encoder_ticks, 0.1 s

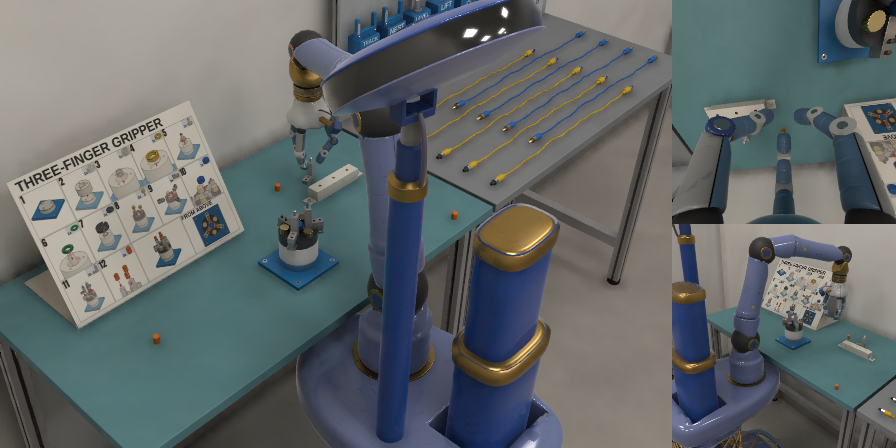R joints 3 7 -20 95 3 79 -76, 429 -143 150, -1 1 -100, 61 79 0, 28, tips 0 -22 146, 19 11 147, -19 11 147. Torso joints 390. Base. Camera -679 967 1170, 54 -58 -61, -73 -68 1
2085,2126,1820,3130,2079,2949,1182,28,0,-22,146,19,11,147,-19,11,147,390,0,0,2048

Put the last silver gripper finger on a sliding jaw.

2137,2243,1802,3028,2121,2938,1135,27,0,-22,146,19,11,147,-19,10,147,390,0,0,2048
